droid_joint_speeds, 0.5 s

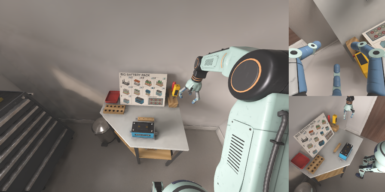R joints 7 29 85 1 61 -35, 542 -63 237, -1 0 -100, 88 47 -1, 77, tips 0 -50 147, 39 23 147, -39 22 147. Torso joints 308. Base. Camera 50 215 741, 69 5 -72, 7 -100 0

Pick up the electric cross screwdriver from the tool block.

[-0.14, 0.56, -1.13, -0.01, 0.57, 0.83, 0.51, 0.000, 0.008, 0.000, 0.000, -0.001, 0.000, 0.002, 0.000, 0.000, 0.000, 0.000, 0.000, 0.000]
